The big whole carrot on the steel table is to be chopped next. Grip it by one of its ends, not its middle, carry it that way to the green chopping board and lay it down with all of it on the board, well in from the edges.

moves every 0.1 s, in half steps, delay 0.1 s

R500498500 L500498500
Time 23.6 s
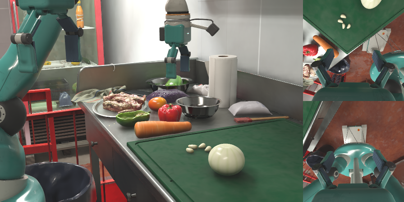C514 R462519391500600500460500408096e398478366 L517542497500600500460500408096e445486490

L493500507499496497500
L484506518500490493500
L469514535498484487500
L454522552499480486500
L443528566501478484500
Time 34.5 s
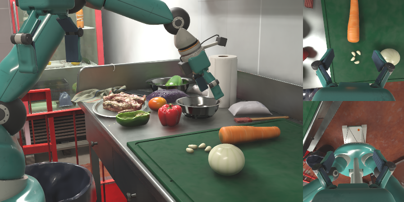C514 R462519391500600500460500408096e398478366 L541559512544589512526500403096e447489494

done
